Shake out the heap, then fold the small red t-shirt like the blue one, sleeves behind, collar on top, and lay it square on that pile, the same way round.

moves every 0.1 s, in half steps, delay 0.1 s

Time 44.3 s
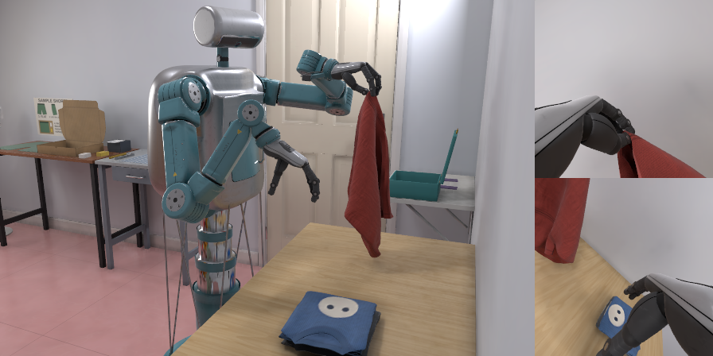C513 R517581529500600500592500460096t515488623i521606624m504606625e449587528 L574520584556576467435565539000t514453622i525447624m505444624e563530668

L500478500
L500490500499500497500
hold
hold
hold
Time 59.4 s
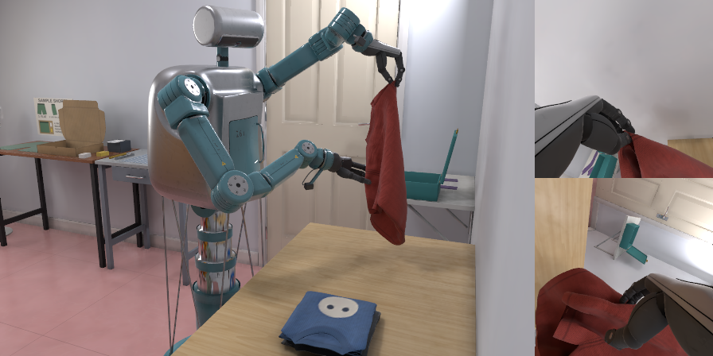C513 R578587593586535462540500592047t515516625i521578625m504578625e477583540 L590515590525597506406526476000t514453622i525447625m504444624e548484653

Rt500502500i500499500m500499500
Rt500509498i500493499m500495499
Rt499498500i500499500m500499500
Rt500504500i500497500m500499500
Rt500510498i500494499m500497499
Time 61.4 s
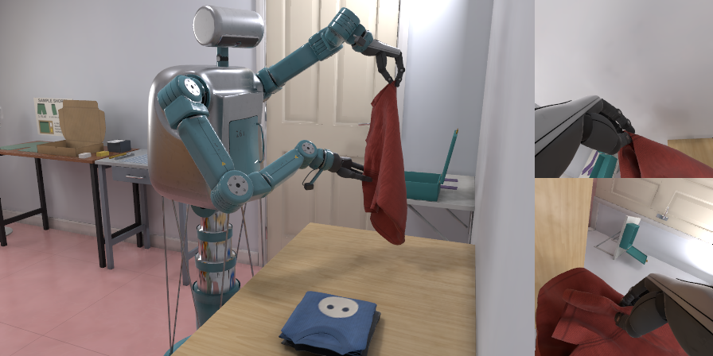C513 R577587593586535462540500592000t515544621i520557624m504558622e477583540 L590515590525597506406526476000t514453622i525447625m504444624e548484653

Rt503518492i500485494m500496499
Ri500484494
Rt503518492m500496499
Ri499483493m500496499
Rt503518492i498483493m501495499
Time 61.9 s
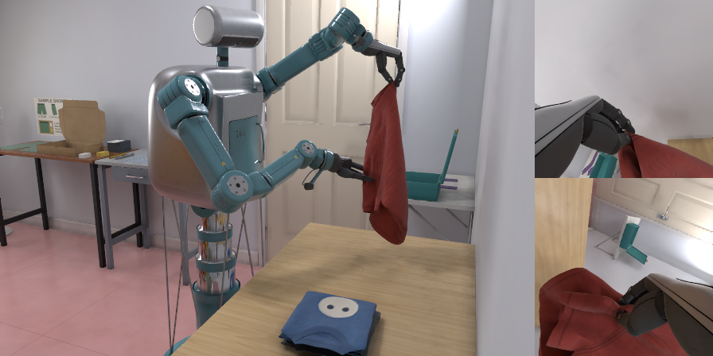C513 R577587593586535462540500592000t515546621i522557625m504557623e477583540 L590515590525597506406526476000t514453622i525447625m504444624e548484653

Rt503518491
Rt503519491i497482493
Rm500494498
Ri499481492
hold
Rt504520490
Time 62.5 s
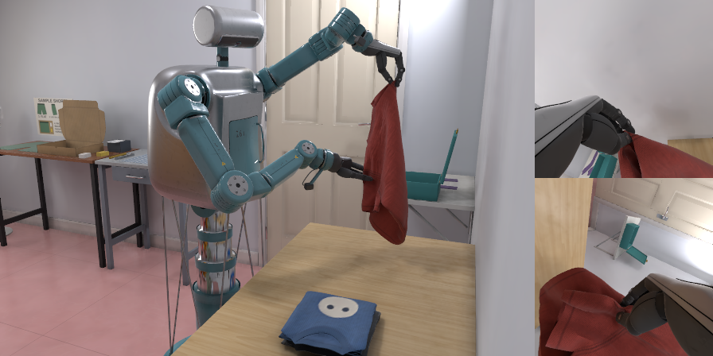C513 R577587593586535462540500592000t515545621i522557625m504556624e477583540 L590515590525597506406526476000t514453622i525447625m504444624e548484653

Rt503521490i496482492m500494497
hold
hold
Ri500481491
hold
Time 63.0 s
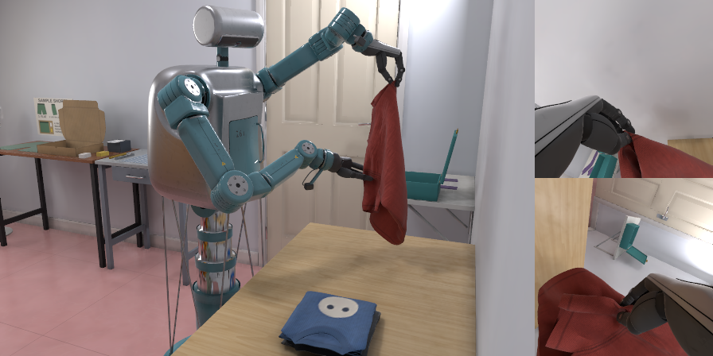C513 R577587593586535462540500592000t512546621i518557625m503556623e477583540 L590515590525597506406526476000t514453622i525447625m504444624e548484653

hold
hold
hold
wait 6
R496496499501500503500 L503500499501506498500
R492494497502500507500 L505500498501514498500
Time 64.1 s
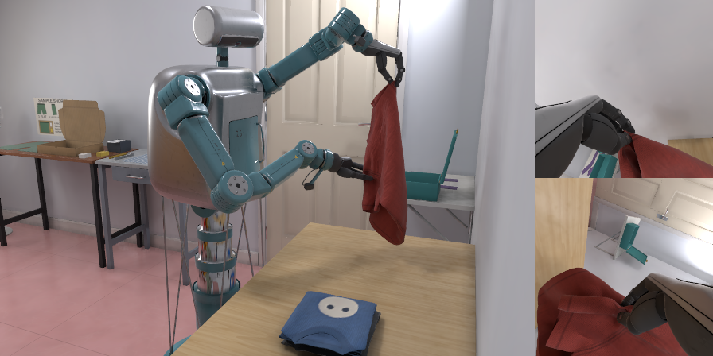C513 R577587593586535462540500592000t512546621i518557625m503556623e477583540 L591515590525597506406526478000t514453622i525447625m504444624e548484654

R488492498503500510500 L507500498499520497500
R488492498503500510500 L507502498499520497500
R486488497506500508500 L510502497499522497500
R487488495505500510500 L510502495499524497500
R484488497504500512500 L510502495499526497500
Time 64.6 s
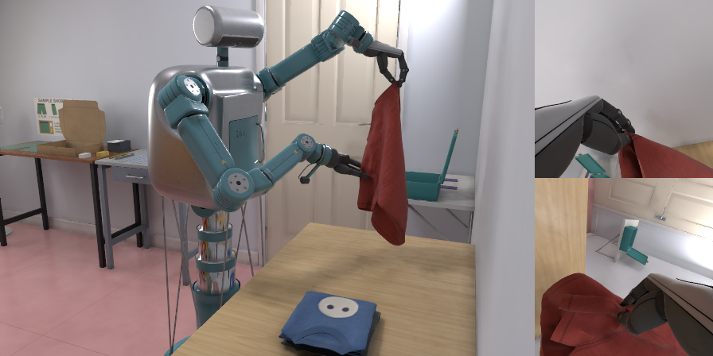C513 R574585592582544464540500592000t512547621i518557625m503556623e478581537 L593516588528596500404528496000t514453622i525447625m504444624e551485660

R484486497506500513500 L508502494499528496500
R484484497506500513500 L508504494499530496500
R482484496506500513500 L510504495499530496500
R482482498506500513500 L510504495499532496500e510508537
R479480499506500515500 L510506495498532495500
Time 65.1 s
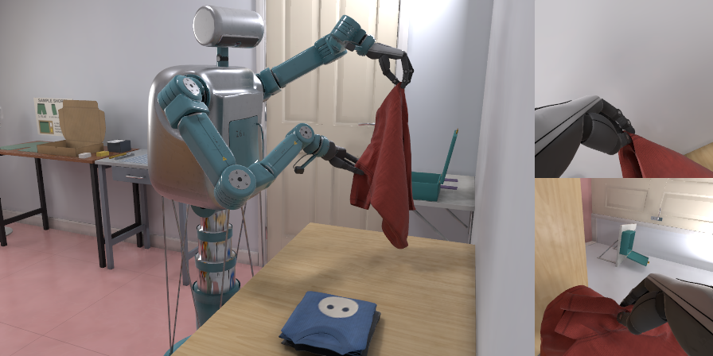C513 R569581591577555467540500592000t512547621i518557625m503556624e480578534 L596517587531595492408532521000t514453622i525447624m504444624e555488669

R479480499506500515500 L511506493498534495500
R479480499507500515500 L511506493499534497500i495515493
R480478497507500515500 L511506493499536496500
R477476499507500515500 L509506492498536495500
R477476499507500517500 L509506492498536495500i498516492
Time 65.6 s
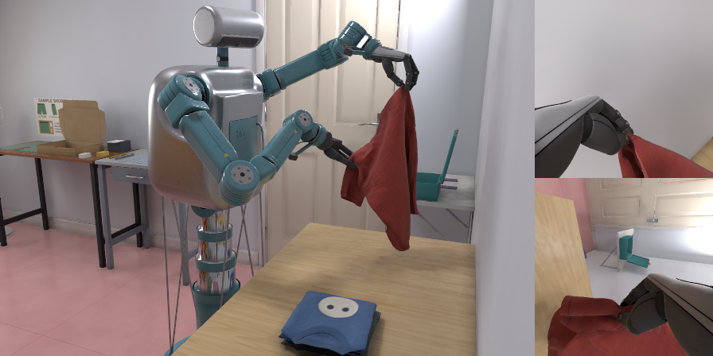C513 R563576591569566470540500592000t512547621i517557625m503556624e483575532 L598518584531593481420536548000t511453621i521447624m504443625e558493678

R477474500509500518500 L509508492499534497500
R475474500509500518500 L511508491499532497500e505516521
R473470499511498518500 L510510489498532499500
R470468500512498519500 L509510486498530499500
R470466500512498519500 L507514486498530499500
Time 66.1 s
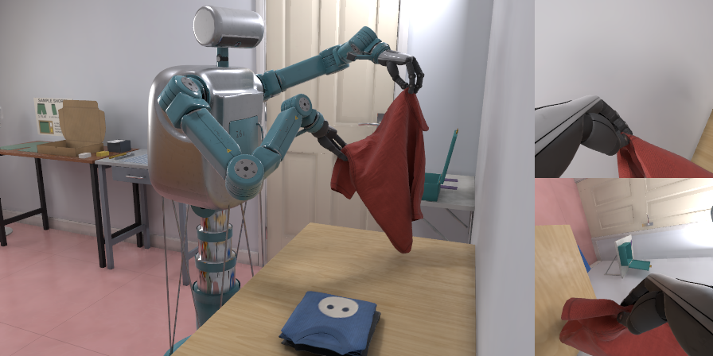C513 R555569591557579477539498592000t512546621i517557625m503556624e487570531 L600520581526592472438538569000t509453621i519447624m504441626e560499683

R470464502512498519500 L508514484496530499500
R470464502512498519500 L508514484496530499500
R472464503512498521500 L506514483498530499500
R472462501512500521500 L504516482498530499500
R474462502511500518500 L504514482498530499500
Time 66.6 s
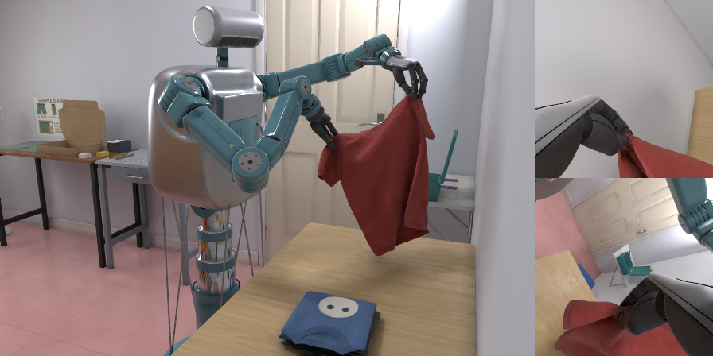C513 R547560592542590487538495592000t512546621i517556625m503556624e491565531 L602524577518592464459540582000t509453621i519447624m504441626e562506681

R478464503511498518500e518474496 L503514484498530499500
R482466502512498519500e517466487 L503514486497528497500
R485466501512498519500e515468488 L503514486499528497500
R489466501511498517500e514474496 L502512488499524497500
R491468501512498515500e511474493 L499510489498520499500
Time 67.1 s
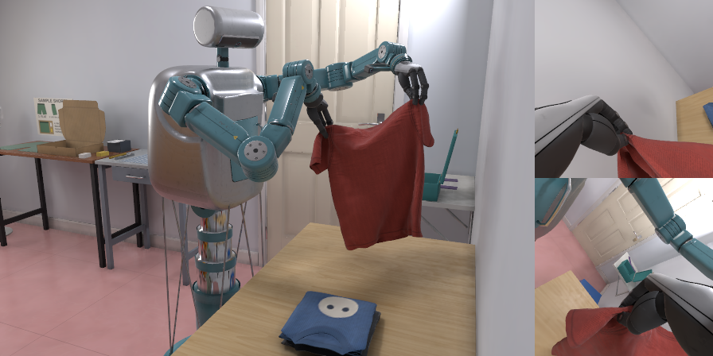C513 R542551593528596498538492592000t512546621i517556625m503556624e496558530 L602528573509591459481542589000t509453621i519448624m504441626e563513675

R494472500510500514500e508472488 L499512491500516500500
R494472500510500514500e508472490 L498512489500514500500
R496472501511500512500 L498508489500514500500
R496474501509500511500m501493497 L499510491500512500500
R496476501509500511500 L501510492500512500500
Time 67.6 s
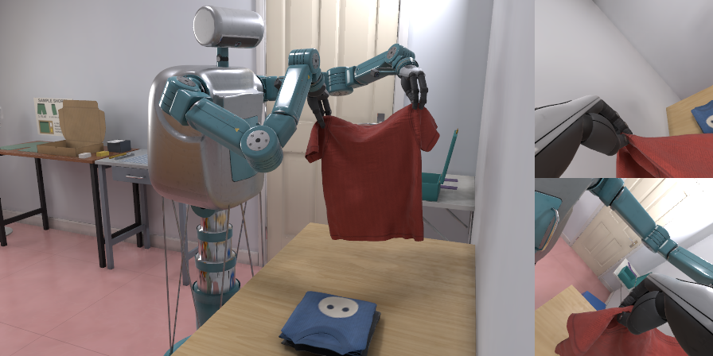C513 R540544593516599506539488591000t512546621i517556625m503556624e498552529 L602530570503591458493542590000t509453621i519448624m504441626e563517669

R496476501509500511500 L499508491500512500500
R496478501509500510500e505486498 L499508491500512500500
R497478501508500509500e503480492 L499508491500510500500
R498480499508500509500e501478490 L500506494500510500500
R500482500508500509500e501482490 L498506495500510500500
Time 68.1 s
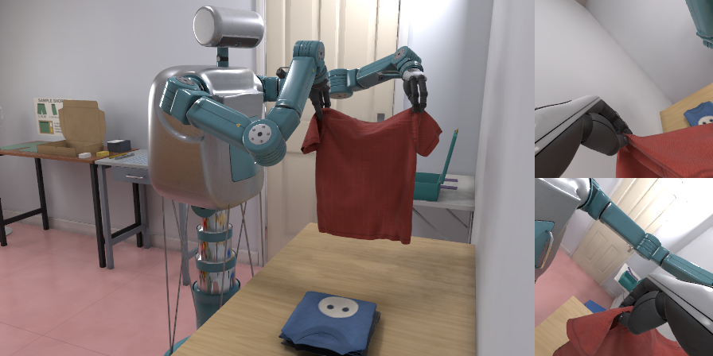C513 R539538594507599513540485590000t512546621i517556625m503556624e499548528 L601532568499590457502543590000t508453621i519448624m504441626e562518663

R501484498508500509500 L498508495501508498500
R501484498506500508500 L498504493500508500500
R500484500506498506500 L499502496500508500500
R500486500504500506500 L499504497500506500500
R500492500503500503500 L499504497
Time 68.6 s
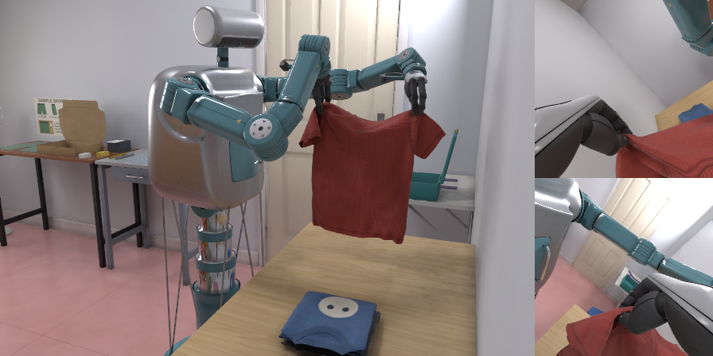C513 R538534593500598519541483590000t512546621i517556625m503556625e500545527 L601534567496591458508542590000t508453621i519448624m504441626e561519659

Ri503481492 L501502498500502500500
L500498500
hold
Rt505521490i498481492m501492496
hold
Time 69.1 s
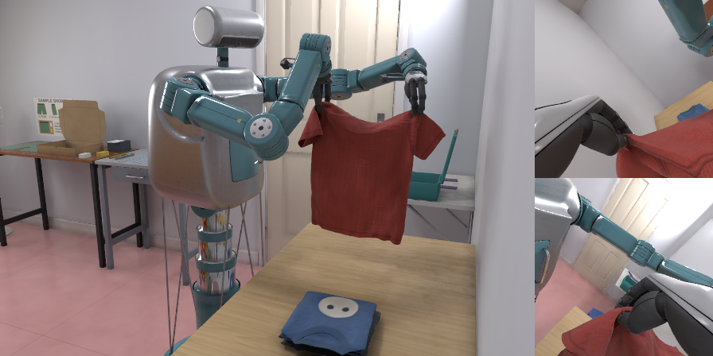C513 R538534594499598519541482590000t514546621i524554625m503556625e500545527 L601534567496591458509542590000t508453621i519448624m504441626e561519658

hold
Rt504521490i492487494m501492496
hold
Rt505521489i492486493m501491496
Ri494484492
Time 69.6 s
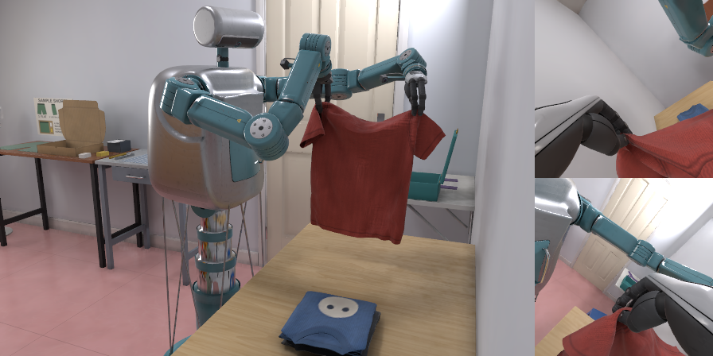C513 R538534594499598519541482590000t512548621i524553625m503556625e500545527 L601534567496591458509542590000t508453621i519448624m504441626e561519658

Ri496483492
hold
hold
hold
hold
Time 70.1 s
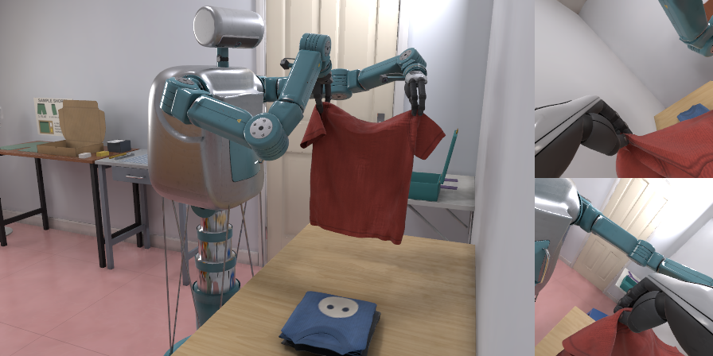C513 R538534594499598519541483590000t511548621i522553625m503557625e500545527 L601534567496591458509542590000t508453621i519448624m504441626e561519658

hold
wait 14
R495500490500502500500 L495502490
R489500482500504500500 L489502482498500499500
R486502474498506499500 L486502474497498501500
R484502471498508499500 L484500471496498501500
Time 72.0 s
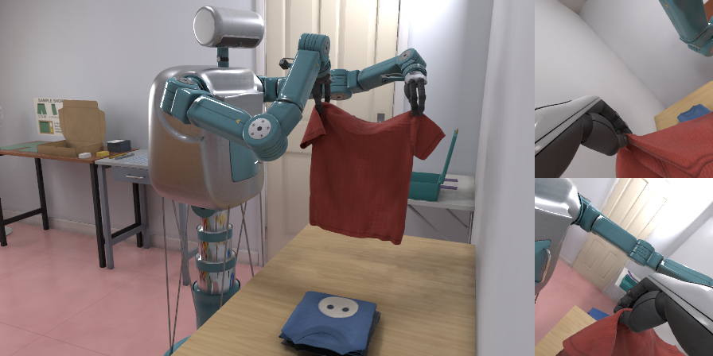C513 R537534591500598519542483589000t511548621i522553625m503557625e498546525 L600534564496590457509543590000t508453621i519448624m504441626e561519657

R484502467498508499500 L483502469
R481502464498508499500 L483502464496500501500
R479502461498510499500 L479502461496498501500
R478502461498510499500 L479502461494498500500e494502485
R478502461497510501500 L478504459494498500500e493500483
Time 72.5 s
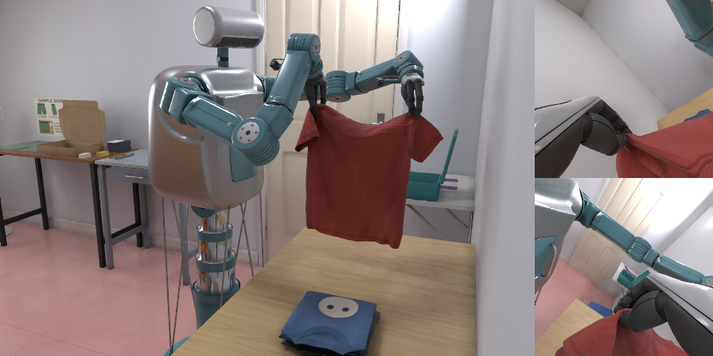C513 R532535582502598518550484585000t511548621i522553625m503557625e492547518 L595534555496589454507546588000t508453621i519448624m504441626e559520652

R476500458498510499500 L476504458494498500500
R476502454498510499500 L475504455494498500500
R476502454498512499500 L476502454494498500500
R476502454496512499500e455496464 L478502454494498500500
R476502454496512499500e447488458 L475502455494498500500
